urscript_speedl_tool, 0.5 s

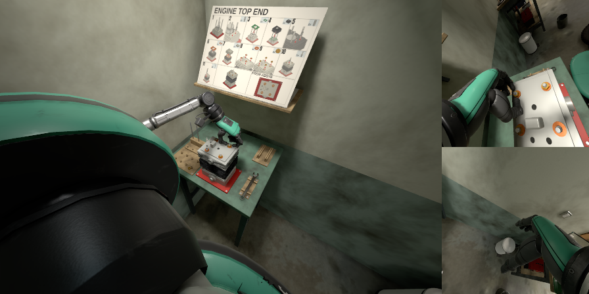R 576 148 -108, 0 100 0, 68 0 73, 96, tips 15 -12 123, 21 106 124, 4 106 125, -13 107 122, -28 104 102. L 36 456 456, 0 100 0, -95 0 30, 10, tips 17 -29 106, 17 -65 108, 6 -43 74, -10 -41 66, -21 -40 59. Base. Head 43 45. Camera 641, 0 71 70, 100 1 0

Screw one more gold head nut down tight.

speedl(in_tool([0.000, 0.000, 0.000, 0.00, 0.00, 0.00]), a=5) # right
rq_move(0) # right
set_thumb([0.000, 0.000, 0.000]) # right
set_index([0.000, 0.000, 0.000]) # right
set_middle([0.000, 0.000, 0.000]) # right
set_ring([0.000, 0.000, 0.000]) # right
set_little([0.000, 0.000, 0.000]) # right
speedl(in_tool([-0.001, 0.004, -0.001, 0.00, 0.00, -1.04]), a=5) # left
rq_move(228) # left
set_thumb([0.000, 0.000, 0.000]) # left
set_index([0.000, 0.000, 0.000]) # left
set_middle([0.000, 0.000, 0.000]) # left
set_ring([0.000, 0.000, 0.000]) # left
set_little([0.001, 0.000, 0.003]) # left
set_base([0.000, 0.000, 0.000])
set_head([0.00, 0.00])
